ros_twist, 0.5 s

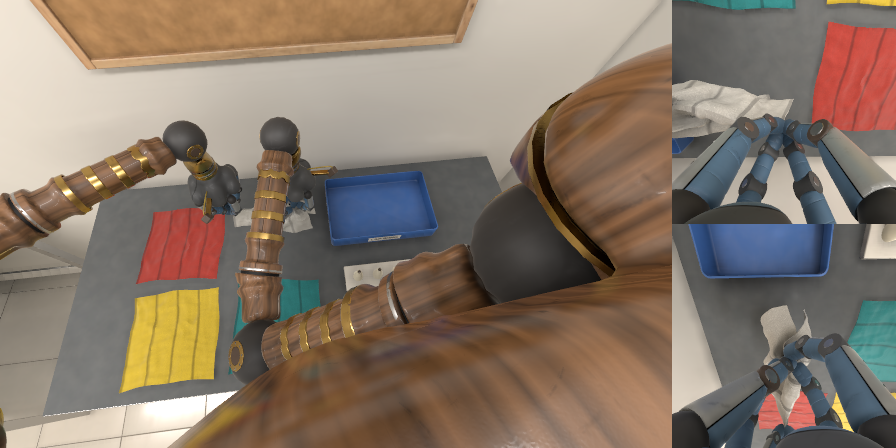R 530 -124 1009, 3 -1 -100, -39 92 -2, 0, tips 0 11 173, 14 -1 172, 0 30 176, -14 1 171. L 603 55 1009, 0 0 -100, -39 92 0, 0, tips 0 9 179, 11 1 179, 1 -10 181, -8 -1 183. Base. Head -28 64. Camera 92 -26 1761, 38 -20 -90, -46 -89 0

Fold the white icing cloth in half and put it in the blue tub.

right_twist: {linear: {x: 0.012, y: -0.038, z: 0.068}, angular: {x: -0.09, y: -0.21, z: 0.00}}
right_gripper: {position: 0.000}
right_thumb: {thumb_x: 0.000, thumb_y: 0.000, thumb_z: 0.000}
right_index: {index_x: 0.000, index_y: 0.000, index_z: 0.000}
right_middle: {middle_x: 0.000, middle_y: 0.000, middle_z: 0.000}
right_ring: {ring_x: 0.000, ring_y: 0.000, ring_z: 0.000}
left_twist: {linear: {x: 0.014, y: -0.039, z: 0.067}, angular: {x: 0.00, y: 0.00, z: 0.00}}
left_gripper: {position: 0.000}
left_thumb: {thumb_x: 0.000, thumb_y: 0.000, thumb_z: 0.000}
left_index: {index_x: 0.000, index_y: 0.000, index_z: 0.000}
left_middle: {middle_x: 0.000, middle_y: 0.000, middle_z: 0.000}
left_ring: {ring_x: 0.000, ring_y: 0.000, ring_z: 0.000}
cmd_vel: {linear: {x: 0.000, y: 0.000}, angular: {z: 0.000}}
head: {pan: 0.00, tilt: 0.00}
